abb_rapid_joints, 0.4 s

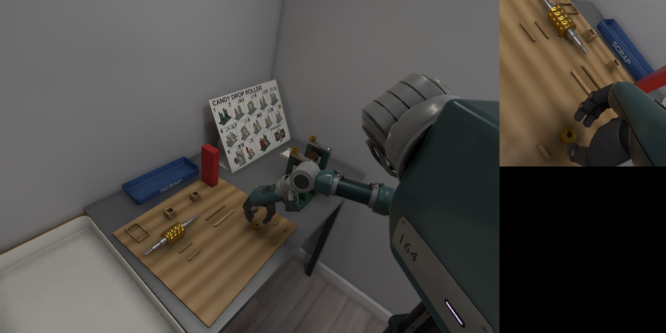R joints -47 2 45 119 42 -48 -16, 172 -422 57, 0 0 -100, 91 -41 0, 30, tips 15 25 124, 24 70 125, 6 70 126, -10 41 57, -22 41 51. Torso joints 845. Base. Camera 351 146 703, -18 -78 -60, -98 14 11
MoveAbsJ [-46.5,2.3,44.5,119.1,41.9,-48.2,-16.3], vmax, fine, tool0;
g_MoveTo 29.9;
Set_thumb [14.9,25.0,124.3];
Set_index [23.6,69.9,125.2];
Set_middle [5.8,69.8,125.5];
Set_ring [-9.6,41.3,57.1];
Set_little [-21.9,40.9,51.3];
Set_torso [845.3];
Set_base [0.0,0.0,0.0];

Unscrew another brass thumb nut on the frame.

MoveAbsJ [-46.0,-1.3,57.4,130.9,32.7,-61.9,7.7], vmax, fine, tool0;
g_MoveTo 34.2;
Set_thumb [15.0,22.5,124.3];
Set_index [23.6,71.4,125.2];
Set_middle [5.9,71.8,125.5];
Set_ring [-9.6,40.9,62.7];
Set_little [-20.7,39.4,58.4];
Set_base [0.1,0.0,0.0];
